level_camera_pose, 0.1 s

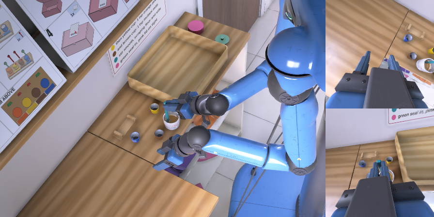R -113 1417 1093, -79 47 40, 45 0 89, 11. L -148 1436 874, -63 76 14, 22 0 98, 54. Base. Camera 1554, -8 79 60, 100 10 0
R472854523421547540545500589011 L463859468437576514522500598054 B500500500

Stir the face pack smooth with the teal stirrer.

R477854521421547540545500589000
